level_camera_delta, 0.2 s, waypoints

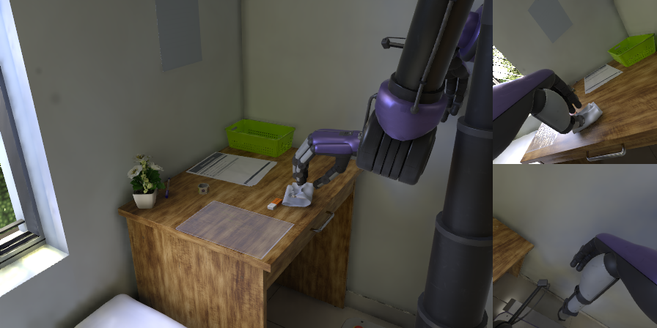R 546 429 1271, 0 100 0, 52 0 86, 118, tips 16 -21 214, 37 123 219, 7 123 219, -22 124 213, -48 128 191. L 192 614 1248, -40 90 18, 84 44 -32, 21, tips 26 -51 217, 37 -100 220, 7 -97 220, -22 -101 213, -48 -106 191. Camera 1445, -1 41 91, 100 2 0

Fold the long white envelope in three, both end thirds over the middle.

R500500500t500500500i500501500m500500500l500500500 L499502502500499501491t501490498i500504498m500503498r500503500l500505500
